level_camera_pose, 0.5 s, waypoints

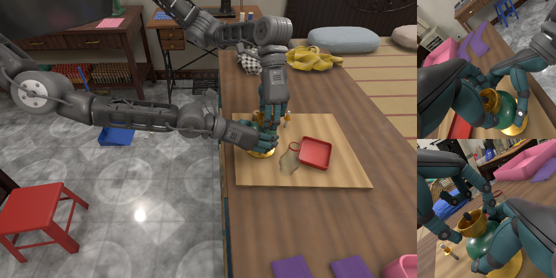R 150 459 494, 68 46 57, 64 0 -76, 74, tips 15 1 124, 20 90 125, 5 90 125, -12 84 122. L 150 410 492, 0 100 1, -7 -1 100, 52, tips 15 -13 125, 24 -80 125, 6 -80 125, -10 -40 66. Base. Camera 541, -2 70 71, 100 2 0
R538615374568546557564500424074t500500500i500500500m500500500r500500500 L538602373500600501493499600052t500500500i500500500m500500500r500500500 B500500500

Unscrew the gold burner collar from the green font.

R538615374568546557564500424058t502515500i499490501m501493500 L538602373501600500587499550052m500501500r500499500
